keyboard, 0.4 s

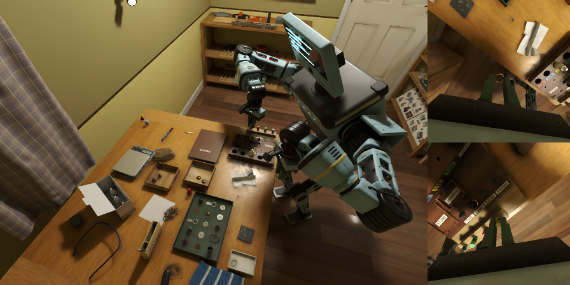R 201 788 881, 0 100 0, -69 0 72, 11. L 251 683 487, 0 100 0, -13 0 99, 20. Base. Camera 843, 0 72 69, 100 0 0

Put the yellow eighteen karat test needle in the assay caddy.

R> r6 x3 L> a22 f11 w81 e30 x5
